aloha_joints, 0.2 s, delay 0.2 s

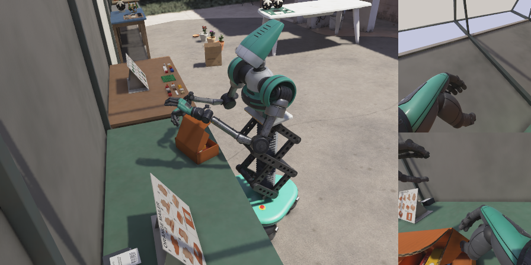R joints 10 24 2 113 66 -54 19, 524 -144 163, 15 80 -58, 97 -2 22, 21, tips 5 24 122, 23 58 125, 7 62 126, -10 41 58, -22 40 53. L joints 34 13 -25 109 42 -22 -13, 593 -29 345, 71 -60 -37, -28 25 -93, 58, tips 15 -10 124, 21 -83 125, 4 -83 125, -12 -84 121, -27 -86 110. Torso joints 252. Base. Camera 950 1484 1122, -27 -81 -53, -93 37 -8
[0.589, 0.220, -0.434, 1.899, 0.728, -0.381, -0.219, 0.61, 0.015, -0.010, 0.124, 0.021, -0.083, 0.125, 0.004, -0.083, 0.125, -0.012, -0.084, 0.121, -0.027, -0.086, 0.110, 0.172, 0.418, 0.029, 1.976, 1.145, -0.951, 0.333, 0.22, 0.005, 0.024, 0.122, 0.023, 0.058, 0.125, 0.007, 0.062, 0.126, -0.010, 0.041, 0.058, -0.022, 0.040, 0.053, 0.252, 0.000, 0.000, 0.000]

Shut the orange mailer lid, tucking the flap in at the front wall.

[0.588, 0.221, -0.434, 1.901, 0.729, -0.381, -0.219, 0.61, 0.014, -0.010, 0.124, 0.021, -0.084, 0.125, 0.004, -0.083, 0.125, -0.013, -0.084, 0.122, -0.027, -0.086, 0.110, 0.221, 0.479, 0.104, 1.853, 1.298, -0.991, 0.217, 0.52, 0.015, 0.013, 0.125, 0.024, 0.077, 0.125, 0.006, 0.078, 0.125, -0.010, 0.040, 0.064, -0.022, 0.040, 0.058, 0.252, 0.000, 0.000, 0.000]
